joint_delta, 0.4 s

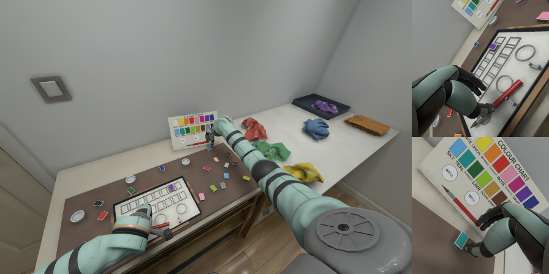R joints 47 35 -6 53 50 -70 24, 654 -405 78, 0 0 -100, 99 -13 0, 37, tips 13 15 104, 18 64 105, 4 64 105. L joints 49 25 -67 118 53 -116 111, 384 -2 78, 1 4 -100, -98 22 0, 27, tips 12 -20 105, 18 -59 105, 3 -59 105. Torso joints 286. Base. Camera 114 -46 627, 67 -41 -62, -49 -87 4

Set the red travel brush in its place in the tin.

R500500500500500500500499t500500500i500500500m500499500 L483498467456433574475500t500500500i500500500m500501500 B500500500
